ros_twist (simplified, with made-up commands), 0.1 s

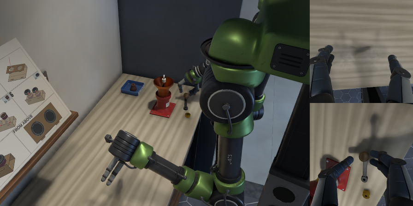R 487 -447 56, 30 -5 -95, -81 -54 -23, 38, tips 0 -28 146, 12 28 146, -12 27 146. L 419 243 150, 38 3 -93, 9 -100 1, 126, tips 0 75 145, 12 -74 147, -12 -74 147. Base. Camera -71 783 976, 42 -68 -60, -85 -53 1

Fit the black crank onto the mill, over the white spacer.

right_twist: {linear: {x: -0.002, y: 0.000, z: -0.048}, angular: {x: 0.00, y: 0.00, z: 0.00}}
right_gripper: {position: 0.029}
right_thumb: {thumb_x: 0.000, thumb_y: 0.018, thumb_z: 0.000}
right_index: {index_x: 0.000, index_y: -0.015, index_z: 0.000}
right_middle: {middle_x: 0.000, middle_y: -0.020, middle_z: 0.000}
left_twist: {linear: {x: 0.000, y: 0.000, z: 0.000}, angular: {x: 0.00, y: 0.00, z: 0.00}}
left_gripper: {position: 0.126}
left_thumb: {thumb_x: 0.000, thumb_y: 0.000, thumb_z: 0.000}
left_index: {index_x: 0.000, index_y: 0.000, index_z: 0.000}
left_middle: {middle_x: 0.000, middle_y: 0.000, middle_z: 0.000}
cmd_vel: {linear: {x: 0.000, y: 0.000}, angular: {z: 0.00}}
